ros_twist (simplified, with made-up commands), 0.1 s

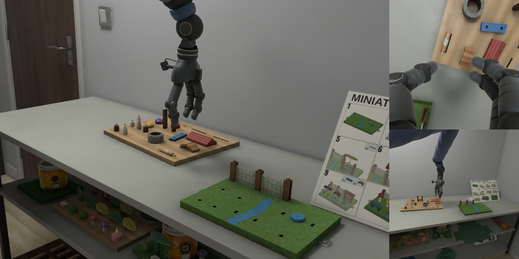R 462 -798 139, 4 9 -99, 100 -6 4, 63, tips 0 -43 177, 15 42 178, -15 42 178. Base. Camera -589 -1388 475, 85 44 -30, 47 -88 2

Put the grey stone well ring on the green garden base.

twist: {linear: {x: 0.087, y: 0.210, z: -0.030}, angular: {x: -0.24, y: 0.05, z: 0.12}}
gripper: {position: 0.062}
thumb: {thumb_x: 0.000, thumb_y: 0.000, thumb_z: 0.000}
index: {index_x: 0.000, index_y: 0.000, index_z: 0.000}
middle: {middle_x: 0.000, middle_y: 0.000, middle_z: 0.000}
cmd_vel: {linear: {x: 0.000, y: 0.000}, angular: {z: 0.00}}
